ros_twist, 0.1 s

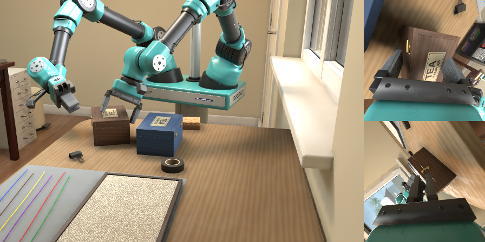R 789 -95 94, 25 84 -48, -43 -35 -83, 12. L 760 62 79, 47 -17 -87, 56 -71 44, 90. Camera 1749 725 459, -86 -39 -32, -41 91 1

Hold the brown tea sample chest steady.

right_twist: {linear: {x: 0.006, y: 0.058, z: -0.012}, angular: {x: 0.10, y: -0.03, z: 0.08}}
right_gripper: {position: 0.012}
left_twist: {linear: {x: 0.003, y: 0.002, z: -0.034}, angular: {x: 0.00, y: 0.00, z: 0.00}}
left_gripper: {position: 0.090}
